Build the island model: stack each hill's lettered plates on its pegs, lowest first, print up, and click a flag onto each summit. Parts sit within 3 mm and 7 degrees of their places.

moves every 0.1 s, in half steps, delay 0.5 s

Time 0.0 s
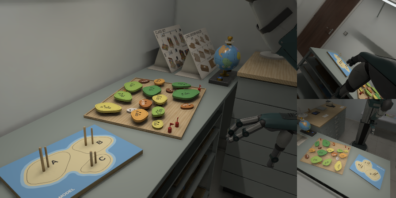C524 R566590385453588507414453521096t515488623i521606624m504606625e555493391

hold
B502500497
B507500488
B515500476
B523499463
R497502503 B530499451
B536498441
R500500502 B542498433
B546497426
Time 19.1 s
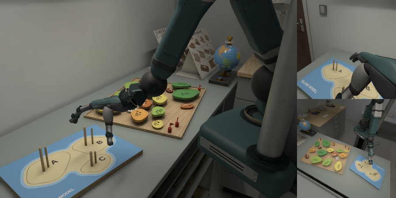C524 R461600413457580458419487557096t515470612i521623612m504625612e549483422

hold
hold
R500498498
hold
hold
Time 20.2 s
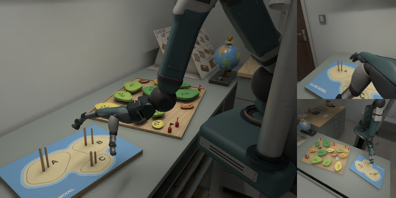C524 R463601409449572452421484560096t515469611i522624611m504625612e542487420

B461502433
B457503428
B456503425
R500500502 B456503425
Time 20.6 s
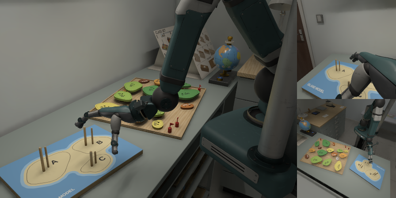C524 R465602412447572455424484563096t515469611i522624611m504625612e544487419

B460503432
B464502439
B471502452
R498500500 B480501466
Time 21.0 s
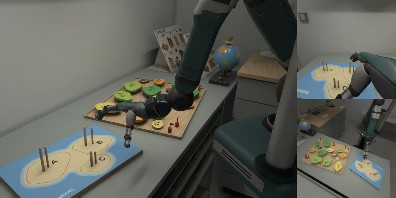C524 R476601423439572466438484577096t515469611i522624611m504625612e554487415

B490501482
R498502500 B500501492
B510500487
B521500472
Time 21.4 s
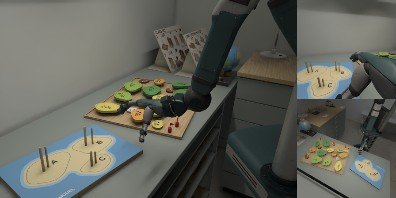C524 R489601431434572478453484587096t515469611i522624611m504625612e564487409

R501500504 B532499457
B541498445
B549497434
R502500501 B555497427
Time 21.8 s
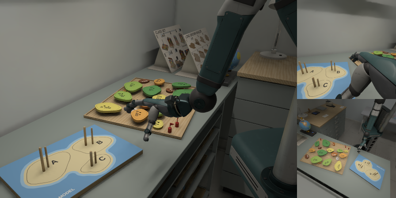C524 R492601434433572481458484589096t515469611i522624611m504625612e567487406

B559496422
B561496419
B562495418
B561495421
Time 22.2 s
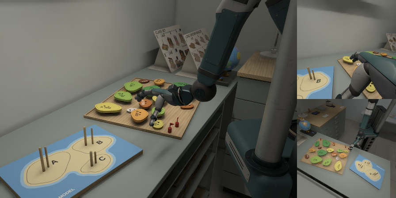C524 R500601462431572490469484594096t515469611i522624611m504625612e570487422

B556496426
B550497436
B543497445
R500498498 B535498455
